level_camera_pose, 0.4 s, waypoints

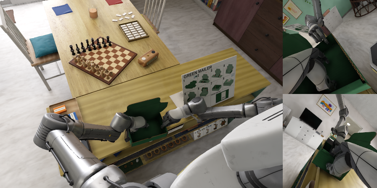R 198 992 473, -45 88 -15, -84 -47 -26, 0, tips 19 50 130, 25 73 136, 7 48 67, -11 47 60. L 43 1010 450, -3 99 10, -91 2 -41, 42, tips 13 -15 133, 15 -99 135, 7 -47 79, -11 -44 71. Base. Camera 1779, 5 82 58, 100 -6 0
R550748368455588485416453474000t500500500i500500500m500500500r500500500 L511753362497599510409502459042t500500500i500500500m500500500r500500500 B500500500

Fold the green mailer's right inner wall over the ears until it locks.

R550747368459590487414457473000t500516492i496469487m500500501 L510756362499600510409503459048t498509501i501503500r500500499 B500499500
